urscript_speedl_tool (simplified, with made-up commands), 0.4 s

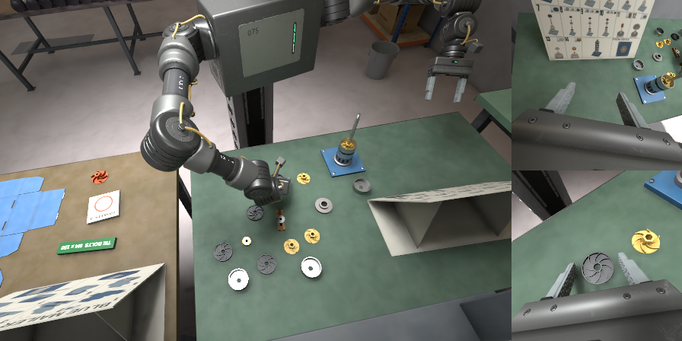R 35 773 516, 17 71 68, 97 0 -24, 76. L 587 575 685, -14 71 -69, -98 0 19, 76. Base. Camera 790, -4 81 58, 100 5 0

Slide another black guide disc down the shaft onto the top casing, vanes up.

right: speedl(in_tool([-0.001, 0.000, 0.000, 0.00, 0.00, 0.00]), a=5)
right: rq_move(165)
left: speedl(in_tool([0.000, 0.000, 0.000, 0.00, 0.00, 0.00]), a=5)
left: rq_move(78)
set_base([0.000, 0.000, 0.000])
